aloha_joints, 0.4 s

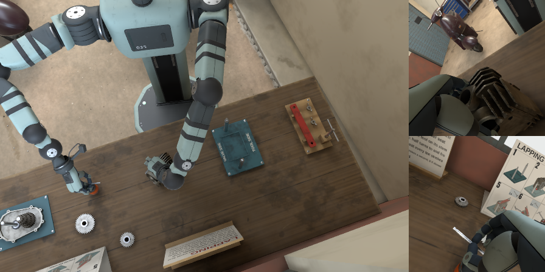R joints 106 67 55 103 27 5 -48, 537 -285 113, 0 37 -93, 100 -2 -1, 0, tips 15 31 90, 16 44 91, 6 36 57, -8 35 51. L joints 98 -8 29 50 -9 -69 -113, 502 -35 76, 0 0 -100, 74 67 0, 81, tips 13 10 103, 18 -89 104, 3 -90 105, -11 -90 102. Torso joints 805. Base. Camera 802 117 1335, -31 2 -95, 12 99 -2
[1.703, -0.135, 0.507, 0.865, -0.159, -1.210, -1.975, 1.00, 0.013, 0.010, 0.103, 0.018, -0.089, 0.104, 0.003, -0.090, 0.105, -0.011, -0.090, 0.102, 1.848, 1.162, 0.953, 1.791, 0.471, 0.086, -0.846, 0.00, 0.015, 0.031, 0.090, 0.016, 0.044, 0.091, 0.006, 0.036, 0.057, -0.008, 0.035, 0.051, 0.805, 0.000, 0.000, 0.000]

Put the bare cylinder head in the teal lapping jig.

[1.702, -0.135, 0.507, 0.863, -0.159, -1.211, -1.976, 0.93, 0.013, 0.003, 0.105, 0.018, -0.080, 0.106, 0.003, -0.083, 0.105, -0.010, -0.083, 0.102, 1.848, 1.162, 0.953, 1.791, 0.471, 0.086, -0.846, 0.00, 0.014, 0.033, 0.090, 0.016, 0.043, 0.090, 0.006, 0.036, 0.057, -0.008, 0.035, 0.051, 0.805, 0.000, 0.000, 0.000]
